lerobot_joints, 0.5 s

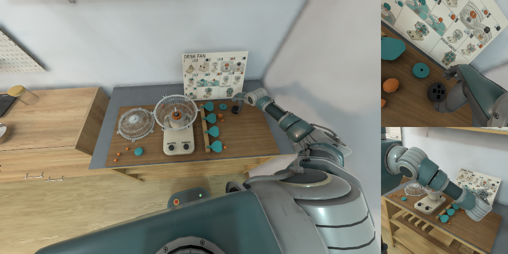R joints 24 56 -35 74 47 -40 22, 569 -445 61, 0 -2 -100, 99 -17 0, 72, tips 15 3 124, 24 90 125, 7 90 125, -10 40 66, -21 39 59. Torso joints 842. Base. Head -14 60. Camera 118 -21 726, 48 -11 -87, -23 -97 0
{"j1.pos": 23.6, "j2.pos": 56.3, "j3.pos": -35.2, "j4.pos": 73.9, "j5.pos": 47.1, "j6.pos": -40.4, "j7.pos": 22.0, "grip.pos": 75, "thumb_x.pos": 14.9, "thumb_y.pos": 3.5, "thumb_z.pos": 124.2, "index_x.pos": 23.6, "index_y.pos": 90.3, "index_z.pos": 125.3, "middle_x.pos": 6.5, "middle_y.pos": 90.5, "middle_z.pos": 125.5, "ring_x.pos": -10.0, "ring_y.pos": 39.8, "ring_z.pos": 65.7, "little_x.pos": -21.4, "little_y.pos": 39.4, "little_z.pos": 59.2, "t1.pos": 842.0, "forward.pos": 0.0, "left.pos": 0.0, "turn_left.pos": 0.0, "pan.pos": -13.5, "tilt.pos": 60.3}

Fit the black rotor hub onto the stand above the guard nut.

{"j1.pos": 22.6, "j2.pos": 53.6, "j3.pos": -35.8, "j4.pos": 69.1, "j5.pos": 46.6, "j6.pos": -36.3, "j7.pos": 20.0, "grip.pos": 75, "thumb_x.pos": 15.0, "thumb_y.pos": 3.6, "thumb_z.pos": 124.2, "index_x.pos": 23.4, "index_y.pos": 89.7, "index_z.pos": 125.4, "middle_x.pos": 6.6, "middle_y.pos": 91.1, "middle_z.pos": 125.5, "ring_x.pos": -10.1, "ring_y.pos": 39.8, "ring_z.pos": 65.8, "little_x.pos": -21.2, "little_y.pos": 39.4, "little_z.pos": 59.3, "t1.pos": 842.0, "forward.pos": 0.0, "left.pos": -0.1, "turn_left.pos": 0.0, "pan.pos": -13.5, "tilt.pos": 60.3}
